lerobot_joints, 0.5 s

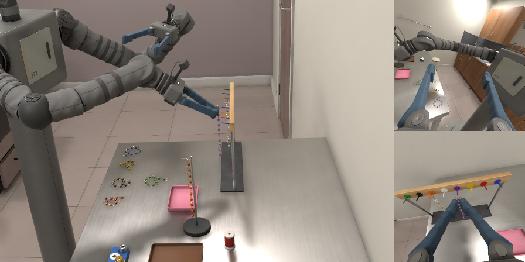R joints 80 31 -78 90 -159 67 34, 769 -91 206, 80 21 -56, 26 -97 0, 4. L joints 42 32 -13 102 -85 104 -69, 452 103 349, -27 -96 -7, -95 25 17, 124. Camera 1223 -1487 871, -31 84 -44, 95 32 -6
{"right_j1.pos": 79.6, "right_j2.pos": 31.4, "right_j3.pos": -77.9, "right_j4.pos": 90.0, "right_j5.pos": -158.6, "right_j6.pos": 66.9, "right_j7.pos": 34.4, "right_grip.pos": 4, "left_j1.pos": 42.5, "left_j2.pos": 31.7, "left_j3.pos": -13.4, "left_j4.pos": 102.0, "left_j5.pos": -84.8, "left_j6.pos": 104.4, "left_j7.pos": -69.0, "left_grip.pos": 100}

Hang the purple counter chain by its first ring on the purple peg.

{"right_j1.pos": 79.5, "right_j2.pos": 29.4, "right_j3.pos": -77.6, "right_j4.pos": 86.2, "right_j5.pos": -157.7, "right_j6.pos": 65.2, "right_j7.pos": 33.3, "right_grip.pos": 4, "left_j1.pos": 42.5, "left_j2.pos": 31.7, "left_j3.pos": -13.4, "left_j4.pos": 102.0, "left_j5.pos": -84.8, "left_j6.pos": 104.4, "left_j7.pos": -69.0, "left_grip.pos": 100}
